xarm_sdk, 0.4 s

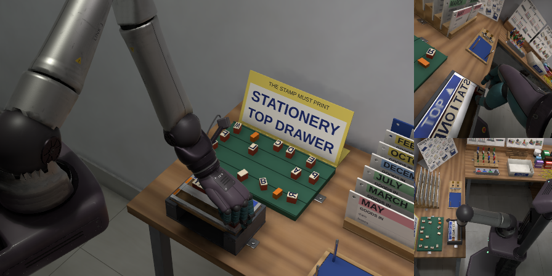R 411 -123 65, 1 -4 -100, 22 -98 4, 19, tips 15 23 124, 15 70 125, 6 43 70, -10 40 62, -21 39 56. Base. Camera -167 -778 1087, 46 59 -67, 77 -63 -3
arm.set_servo_cartesian([410.8, -122.9, 65.3, 177.7, -0.1, 12.6])
arm.set_gripper_position(165)
arm.move_thumb(14.8, 23.1, 124.3)
arm.move_index(14.9, 70.4, 125.2)
arm.move_middle(6.1, 43.2, 70.4)
arm.move_ring(-10.0, 40.4, 61.7)
arm.move_little(-21.4, 39.4, 55.8)
base.move(0.0, 0.0, 0.0)

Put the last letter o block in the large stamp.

arm.set_servo_cartesian([411.7, -119.3, 85.4, 177.7, -0.1, 12.6])
arm.set_gripper_position(164)
arm.move_thumb(14.8, 23.3, 124.3)
arm.move_index(14.7, 70.4, 125.1)
arm.move_middle(6.4, 43.2, 74.5)
arm.move_ring(-9.9, 40.3, 65.2)
arm.move_little(-20.8, 39.6, 59.4)
base.move(0.0, 0.2, 0.0)
